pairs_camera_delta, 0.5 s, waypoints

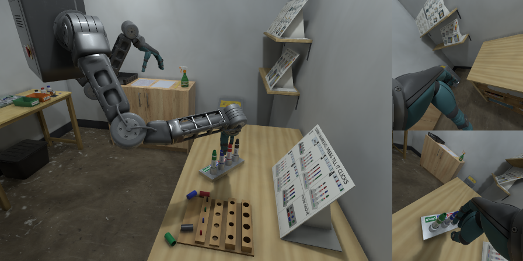R 121 82 960, -1 89 45, 7 -45 89, 18, tips 15 31 124, 24 64 125, 7 63 125, -10 40 66. L -235 -337 1228, -2 90 44, -76 28 -59, 96, tips 15 12 123, 21 -106 124, 4 -106 125, -13 -107 122. Camera 669, 2 -90 -44

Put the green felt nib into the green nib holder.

R: position x=-72 y=+133 z=-133 rotation rx=-0.3 ry=+15.7 rz=+7.8 grip=+1 thumb thumb_x=+0 thumb_y=-1 thumb_z=+0 index index_x=+0 index_y=+0 index_z=+0 middle middle_x=+0 middle_y=+0 middle_z=+0 ring ring_x=+0 ring_y=+0 ring_z=+0 | L: position x=+0 y=+0 z=+0 rotation rx=+0.1 ry=-0.1 rz=+0.0
